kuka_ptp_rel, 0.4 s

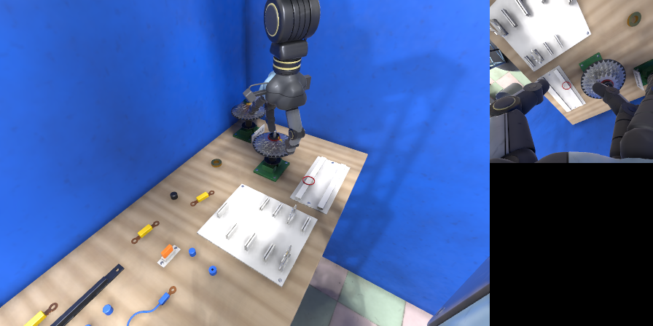R joints 6 53 -2 118 2 8 1, 601 -81 217, 2 -3 -100, 99 -17 2, 77, tips 0 -52 176, 30 125 157, 0 49 178, -30 125 157. Torso joints 859. Camera 184 282 597, 64 -39 -66, -53 -85 -1

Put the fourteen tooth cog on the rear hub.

PTP_REL {A1 -2.32, A2 -1.48, A3 0.88, A4 8.40, A5 -11.78, A6 -7.12, A7 -12.28}
GRIP(76.7)
